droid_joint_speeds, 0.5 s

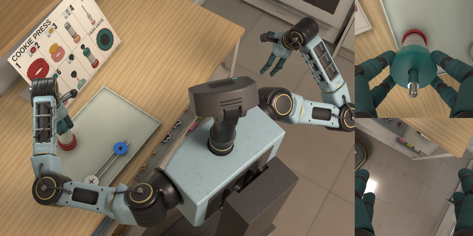R joints -48 41 88 142 -89 107 -132, 253 -446 258, 41 1 -91, 66 -70 29, 112, tips 19 -66 131, 19 66 131, -19 66 131, -19 -66 131. L joints 69 40 -61 82 72 -102 35, 546 236 157, 1 -1 -100, -100 2 -1, 43, tips 20 28 129, 19 -31 131, -19 -30 131, -19 29 130. Torso joints 776. Base. Camera -287 457 1584, 36 -33 -87, -65 -76 1

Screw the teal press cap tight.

[0.00, -0.01, 0.00, 0.00, 0.00, 0.00, -0.01, 0.00, 0.000, 0.000, 0.000, 0.000, 0.000, 0.000, 0.000, 0.000, 0.000, 0.000, 0.000, 0.000, 0.01, 0.00, 0.01, 0.01, 0.01, -0.02, 0.01, 0.75, 0.000, 0.000, 0.000, 0.000, 0.000, 0.000, 0.000, 0.000, 0.000, 0.000, 0.000, 0.000, 0.001, 0.000, 0.000, 0.000]
